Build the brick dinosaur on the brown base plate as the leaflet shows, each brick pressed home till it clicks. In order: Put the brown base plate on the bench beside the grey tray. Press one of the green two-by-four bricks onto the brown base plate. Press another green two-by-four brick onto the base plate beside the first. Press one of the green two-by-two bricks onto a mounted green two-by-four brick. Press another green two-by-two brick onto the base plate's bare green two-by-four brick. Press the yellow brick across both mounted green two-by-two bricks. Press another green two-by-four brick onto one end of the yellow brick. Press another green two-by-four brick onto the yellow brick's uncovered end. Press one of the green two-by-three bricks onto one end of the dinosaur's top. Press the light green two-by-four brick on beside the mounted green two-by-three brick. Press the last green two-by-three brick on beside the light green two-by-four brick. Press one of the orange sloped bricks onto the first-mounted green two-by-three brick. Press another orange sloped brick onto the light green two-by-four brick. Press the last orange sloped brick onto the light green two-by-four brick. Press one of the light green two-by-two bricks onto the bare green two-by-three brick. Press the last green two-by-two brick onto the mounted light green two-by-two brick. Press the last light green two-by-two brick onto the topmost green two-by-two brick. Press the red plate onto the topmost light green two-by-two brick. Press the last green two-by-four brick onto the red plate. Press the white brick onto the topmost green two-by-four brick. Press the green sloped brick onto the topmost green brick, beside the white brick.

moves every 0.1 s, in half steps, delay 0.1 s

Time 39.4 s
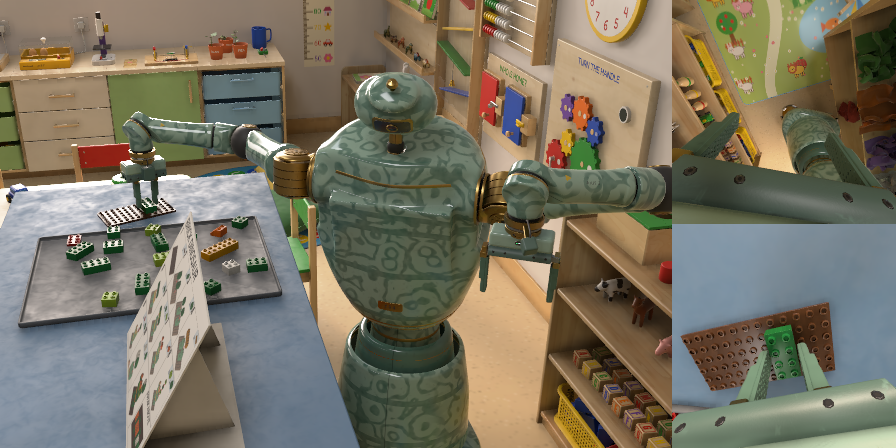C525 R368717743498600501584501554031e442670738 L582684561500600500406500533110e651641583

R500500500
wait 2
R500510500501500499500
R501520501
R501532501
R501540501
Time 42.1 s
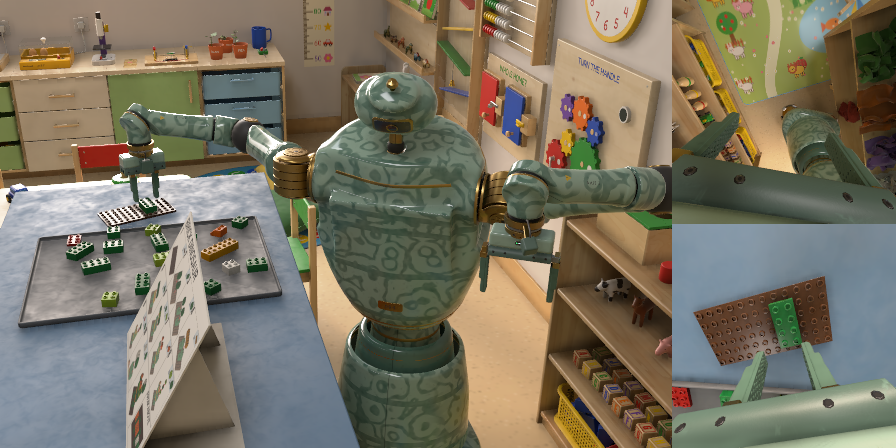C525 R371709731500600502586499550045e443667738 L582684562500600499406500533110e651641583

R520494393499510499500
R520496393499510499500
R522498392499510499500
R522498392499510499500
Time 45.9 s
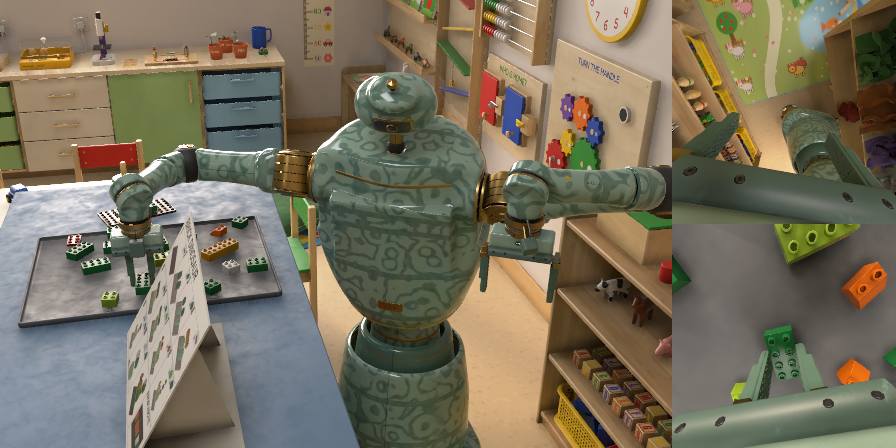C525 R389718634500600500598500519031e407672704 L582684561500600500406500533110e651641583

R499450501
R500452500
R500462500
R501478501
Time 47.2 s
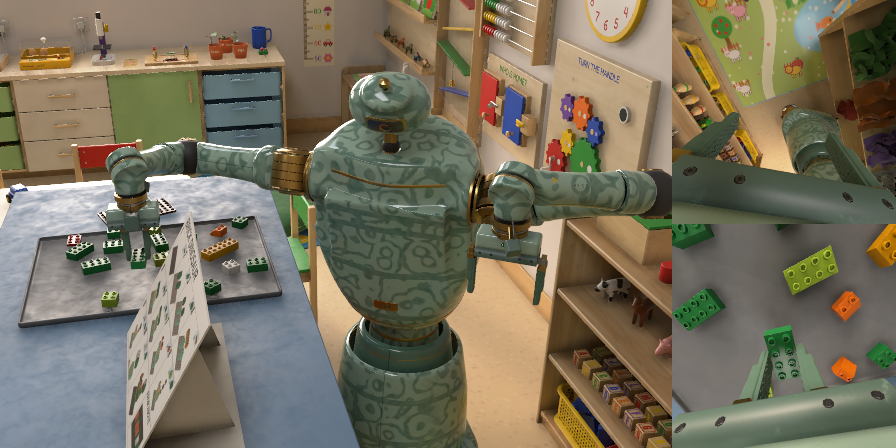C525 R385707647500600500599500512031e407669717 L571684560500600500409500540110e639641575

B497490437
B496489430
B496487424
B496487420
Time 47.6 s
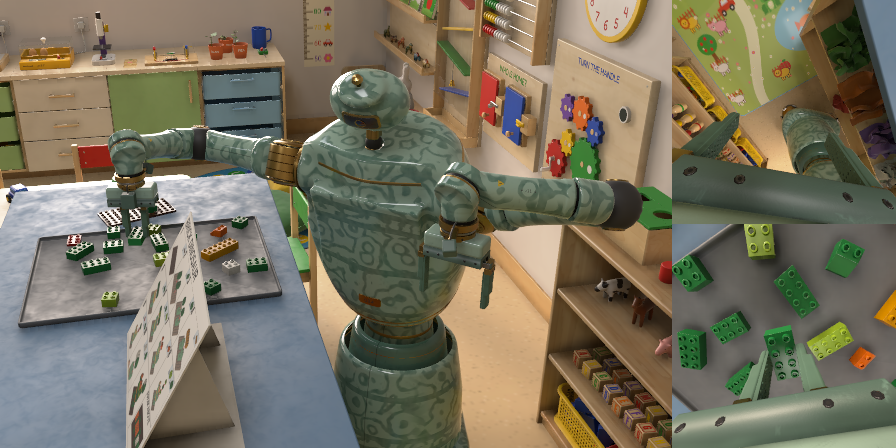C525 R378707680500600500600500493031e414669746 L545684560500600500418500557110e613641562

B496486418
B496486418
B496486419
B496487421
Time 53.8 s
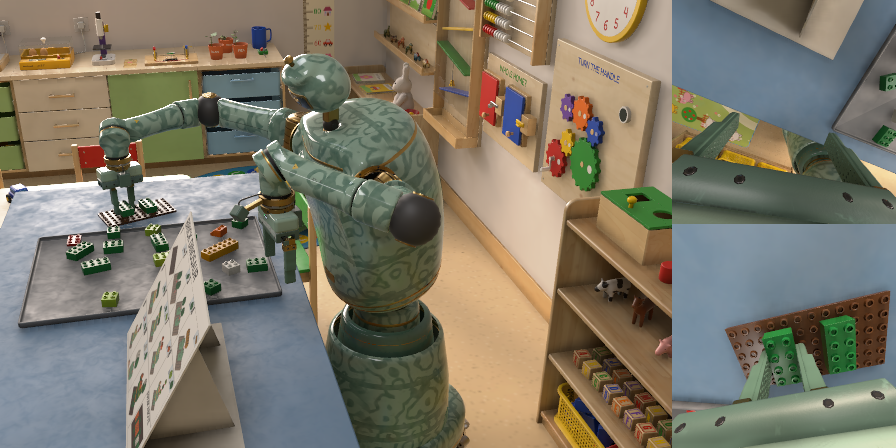C525 R355720734500600500584499554031e412660779 L471684589500600500462500592110e533641553

hold
R500502500
R500506500
hold
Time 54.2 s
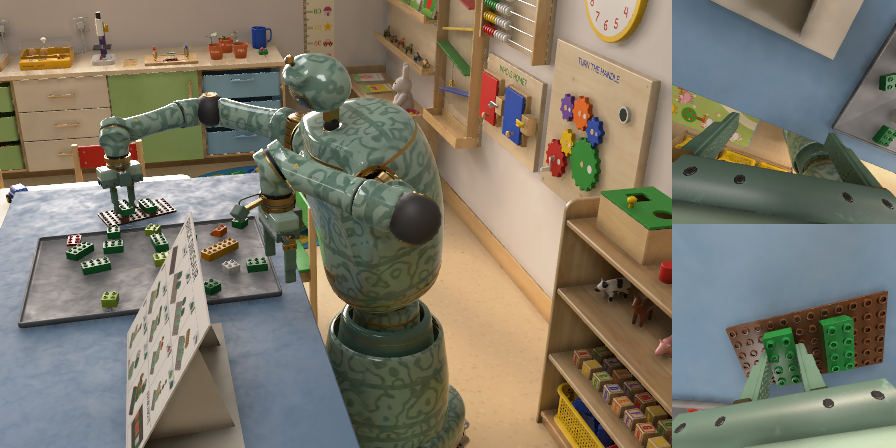C525 R355720734500600500584500554031e412660779 L471684589500600500462500592110e533641553

R500502500500500500510
R500500500500500500508
hold
hold
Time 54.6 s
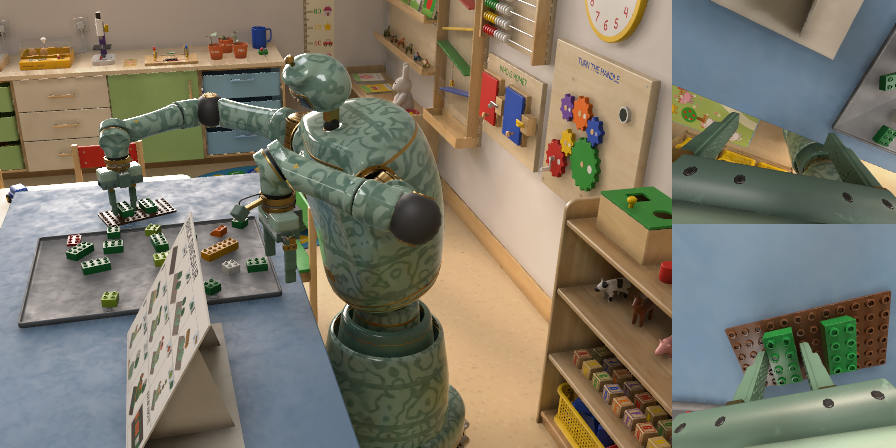C525 R355721734501600500584499554039e412661779 L471684589500600500462500592110e533641553

R501498501
R503488500
R503480500
hold
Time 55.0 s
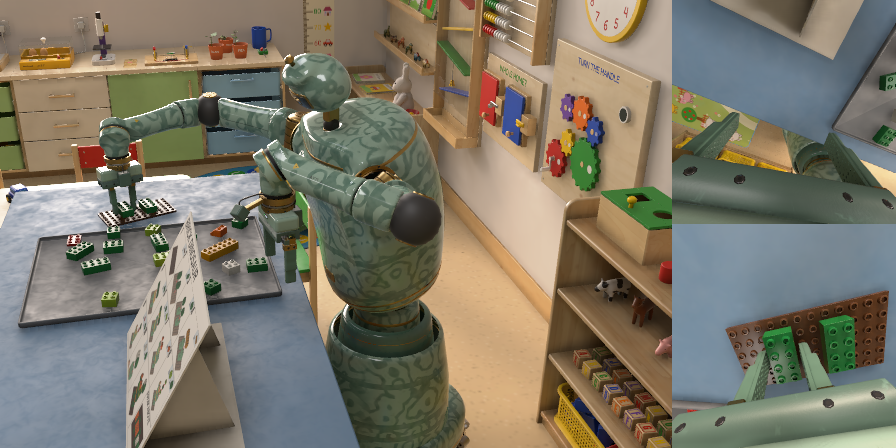C525 R355719734500600500584500554039e412660779 L471684589500600500462500592110e533641553

R501494501
hold
R500498500500500500461
hold
hold
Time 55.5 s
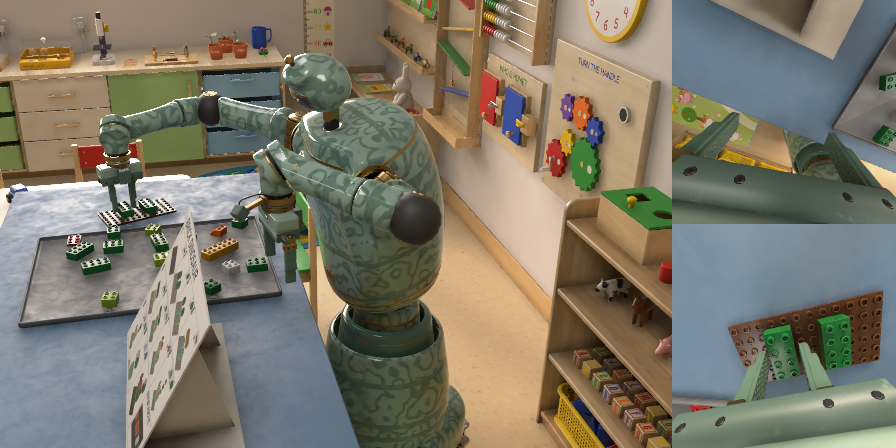C525 R355718734501600500584499554031e412659779 L471684589500600500462500592110e533641553

hold
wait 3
R504500498
R504500498501500501500
hold
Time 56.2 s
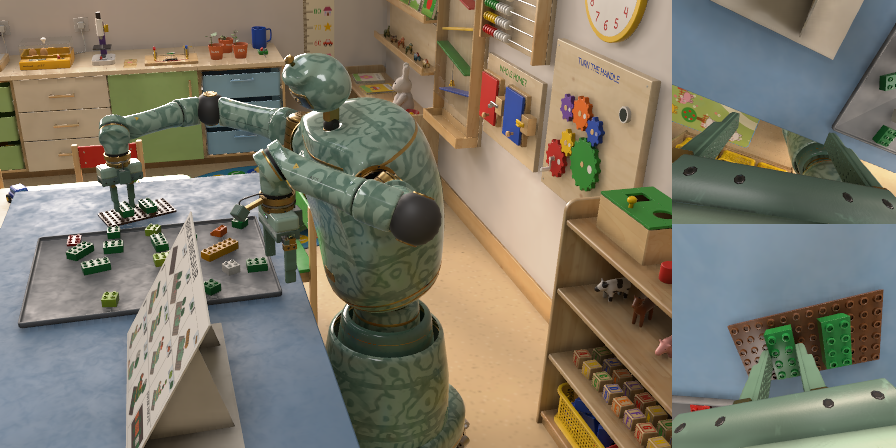C525 R355718733500600501584500554031e412659779 L471684589500600500462500592110e533641553

R501500499
R503502497
R503502500
R503504503
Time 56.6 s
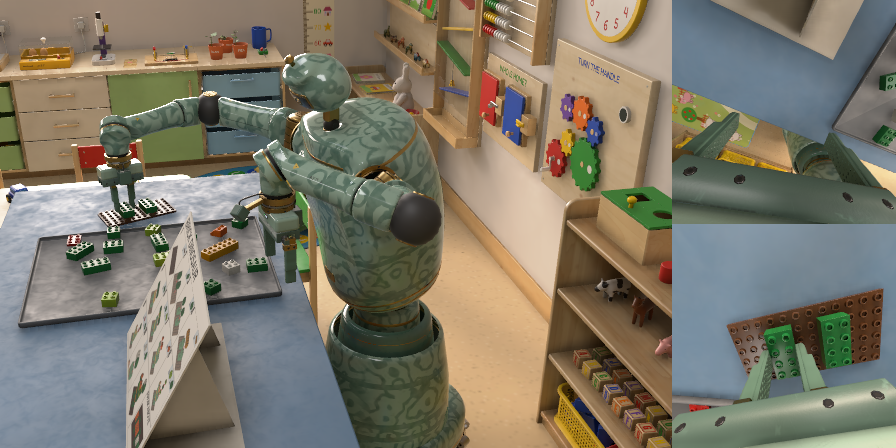C525 R356718733500600501584500554031e412660779 L471684589500600500462500592110e533641553

R502512504
R501524501
R500532500
R499538501
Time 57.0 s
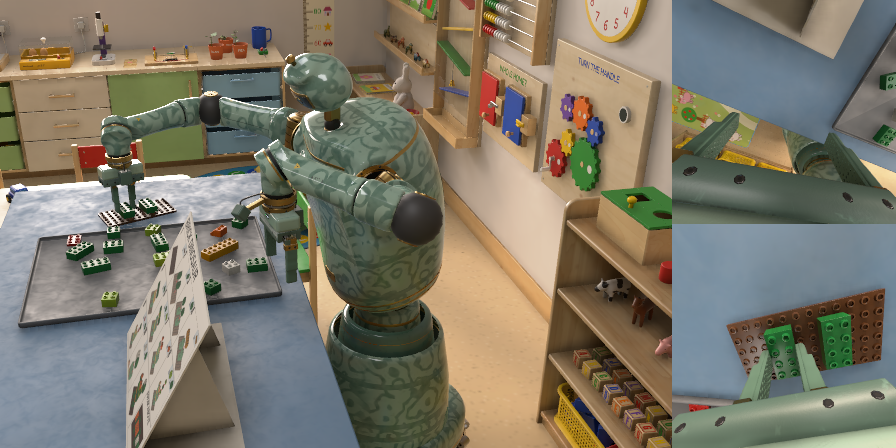C525 R356719733499600501584500554031e412660779 L471684589499600500462500592110e533641553

R500534503
R500526503
R500506503
R500490503
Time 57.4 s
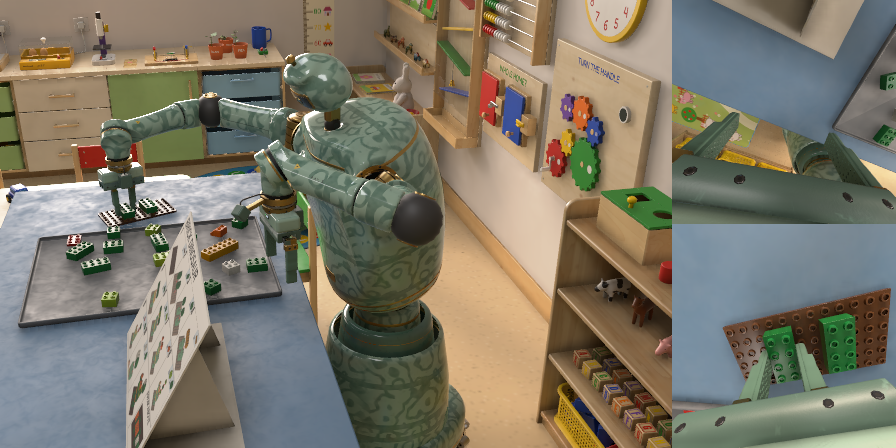C525 R356721733500600501584500554031e412661779 L471684589500600500462500592110e533641553

R500488500
R501488499
hold
hold
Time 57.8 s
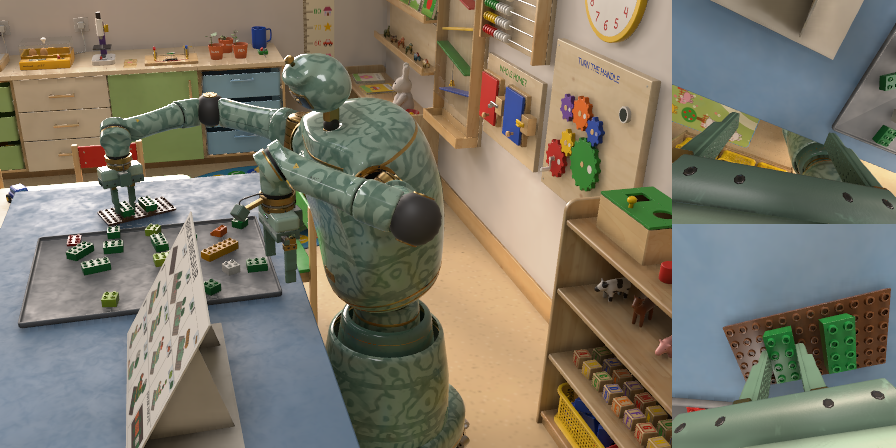C525 R356719733500600501584500554031e412660779 L471684589500600500462500592110e533641553

R501500501500500500514
hold
hold
hold
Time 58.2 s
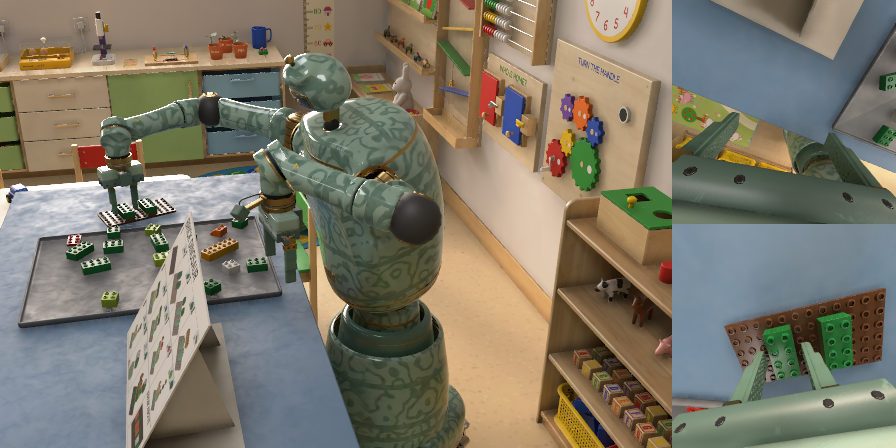C525 R356719733500600501584500554045e412660779 L471684589500600500462500592110e533641553

R500496500
R501478499
R504460496
R518458478499498501500
R532470456500496500500
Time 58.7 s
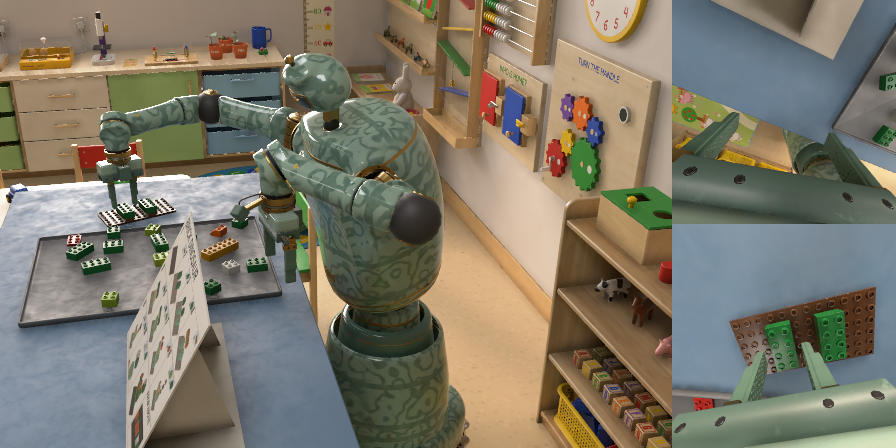C525 R357713731500600500584500554045e412658779 L471684589500600500462500592110e533641553

R547482435500494500500
R558488417500492500500
R565492410500492500500e485490469
R566494409500492497500
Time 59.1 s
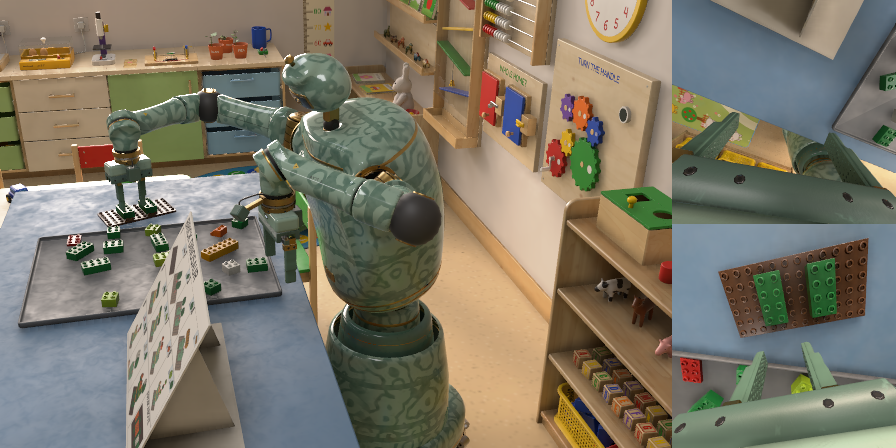C525 R368710715499600501581500558045e410656775 L471684589500600500462500592110e533641553

R566494409499492499500
R565496410500492500500
R565498410500492500500
R565498410499492499500
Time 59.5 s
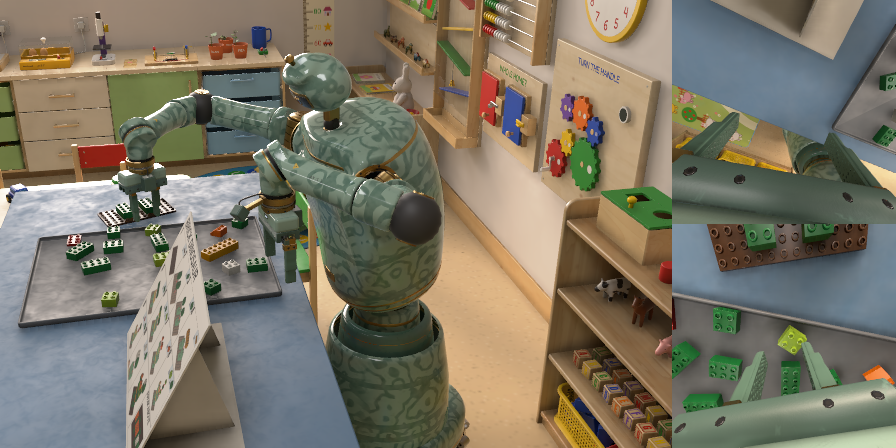C525 R382710696499600501578500563045e406655765 L471684589500600500462500592110e533641553

R565498410499494499500
R565498410500494500500
R565500410500492500500
R563502409499492499500
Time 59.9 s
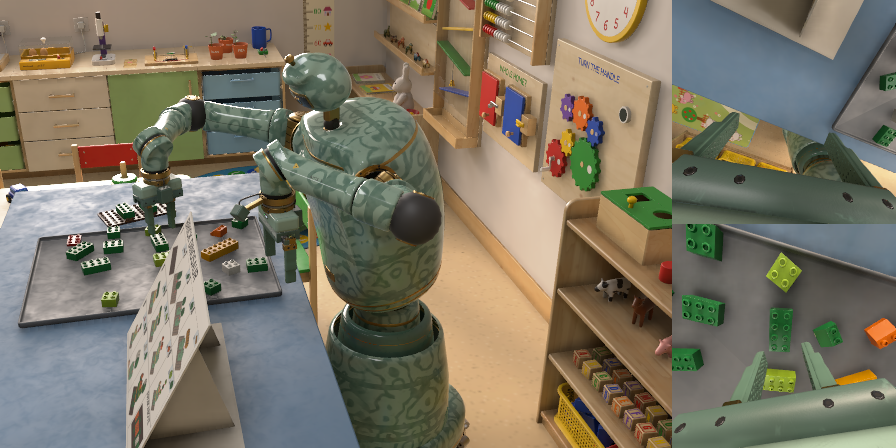C525 R395709677499600501575500567045e402655750 L471684589500600500462500592110e533641553

R563502409499492499500
R563502409500492500500
R565504410500492500500
R563506412499492499500
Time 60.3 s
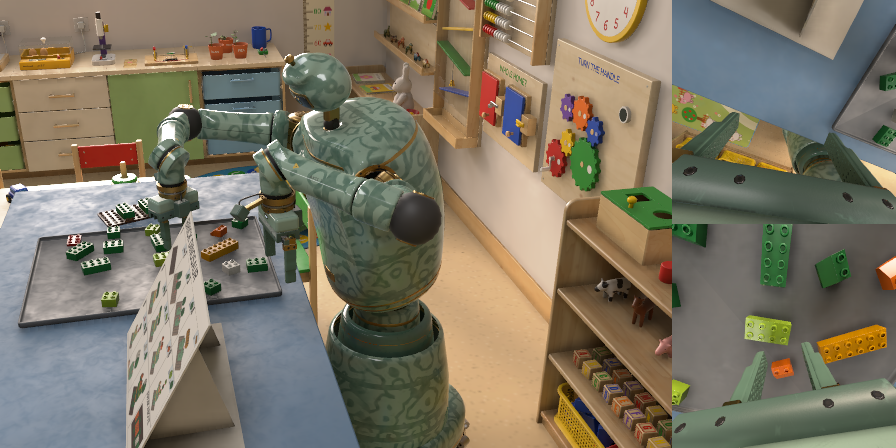C525 R409710658500600501571499571045e402656730 L471684589500600500462500592110e533641553

R562506410497492500500
R562506410499494501500
R561506414500494500500
R555508423499494499500
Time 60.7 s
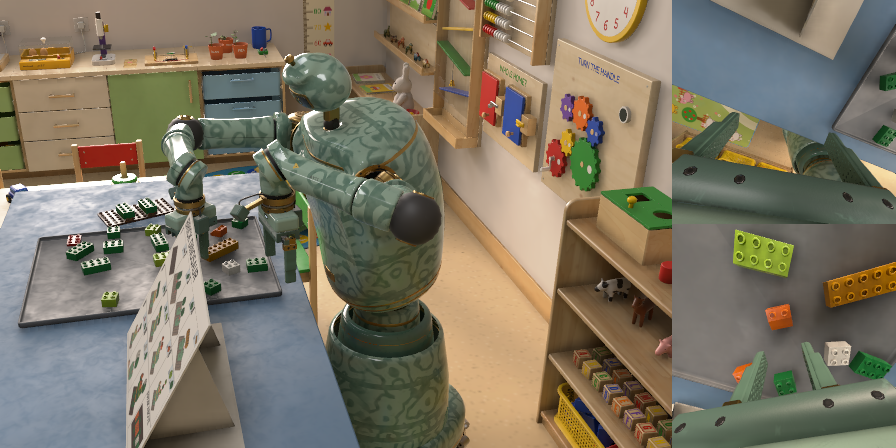C525 R422712639500600501567499574045e407657710 L471684589500600500462500592110e533641553

R545506438497494500500
R532504454
R518502475500498500500
hold
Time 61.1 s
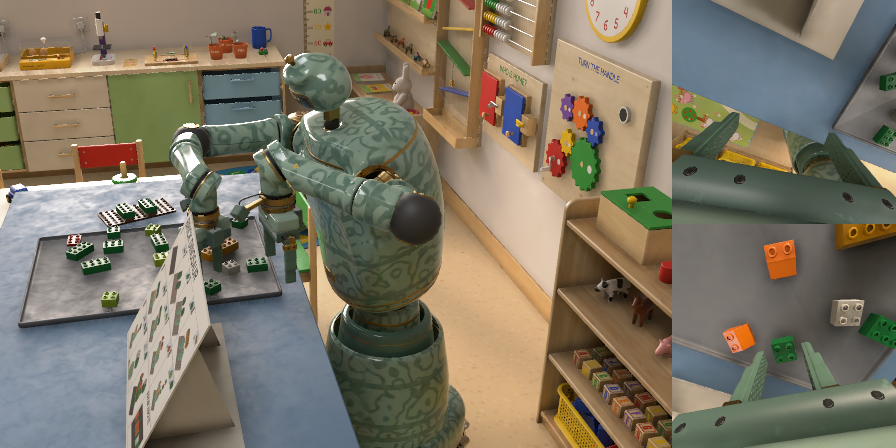C525 R429713629500600500565500576045e412658700 L471684589500600500462500592110e533641553

hold
hold
hold
R504514498
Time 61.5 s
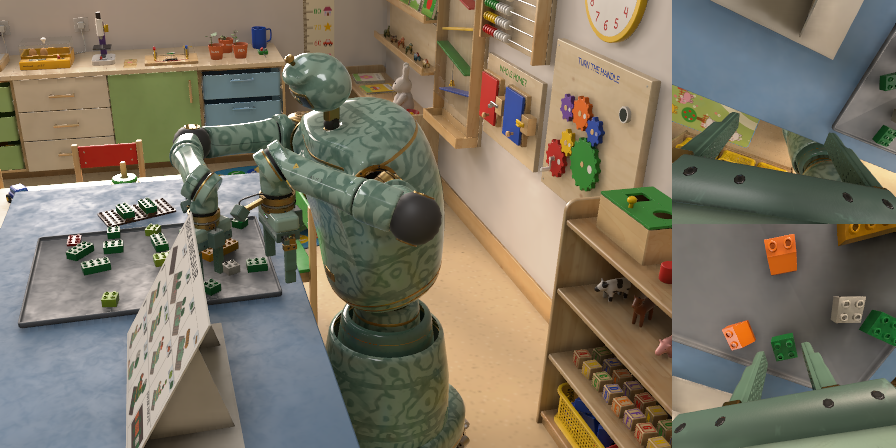C525 R429713629500600500565500576045e412658700 L471684589500600500462500592110e533641553

R507528498
R506532500
R501526501499502501500
R500514500
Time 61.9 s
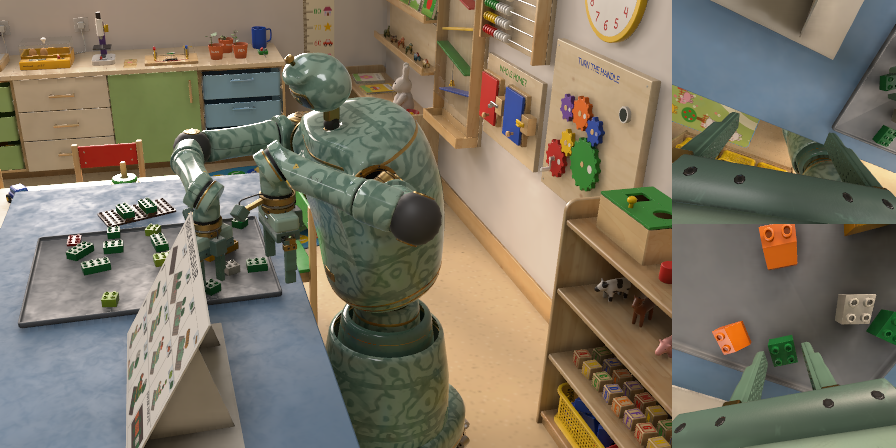C525 R430719629500600500565500576045e412662700 L471684589500600500462500592110e533641553

R500504500
hold
R501498501500500500460
R501498501500500500460
